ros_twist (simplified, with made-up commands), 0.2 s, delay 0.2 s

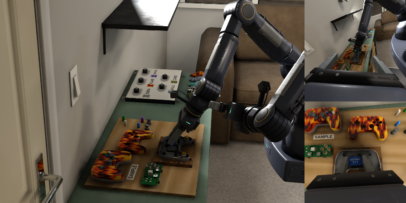R 514 82 894, 52 3 -85, 5 -100 0, 43. L 323 346 1132, 44 -86 -26, -86 -31 -40, 110. Base. Camera 358 1631 1700, 13 -91 -39, -99 -15 1

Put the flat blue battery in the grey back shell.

right_twist: {linear: {x: -0.003, y: -0.001, z: -0.002}, angular: {x: 0.00, y: 0.00, z: -0.02}}
right_gripper: {position: 0.033}
left_twist: {linear: {x: 0.000, y: 0.000, z: 0.000}, angular: {x: 0.00, y: 0.00, z: 0.00}}
left_gripper: {position: 0.110}
cmd_vel: {linear: {x: 0.000, y: 0.000}, angular: {z: 0.00}}
